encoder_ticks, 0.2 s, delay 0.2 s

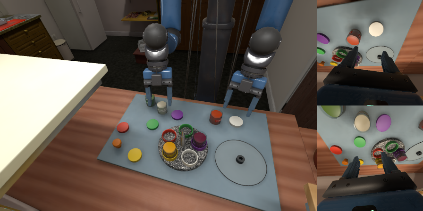R joints -7 9 113 2 -102 -5, 533 -152 140, 33 7 -94, -22 97 0, 64. L joints -13 0 118 1 -98 -4, 481 119 115, 33 -10 -94, 30 96 0, 68. Torso joints 785. Base. Camera 920 15 553, -64 -29 -72, -31 94 -10
1968,2147,3330,2070,891,1989,64,1902,2051,3393,2065,927,2004,68,785,0,0,2048

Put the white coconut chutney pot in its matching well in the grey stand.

2002,2026,3397,2102,939,1904,64,1929,1998,3386,2076,984,1972,68,785,0,0,2048
